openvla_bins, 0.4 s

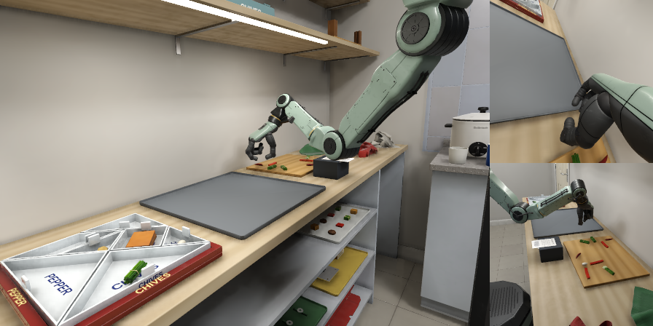R 71 -12 1251, 5 97 24, -98 9 -18, 17, tips 22 31 129, 23 82 131, 8 52 89, -13 49 79. Base. Camera 333, -4 -98 -21

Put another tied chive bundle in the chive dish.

196 132 182 122 130 131 39 128 128 128 128 128 128 128 128 128 128 128 128 128 128 128
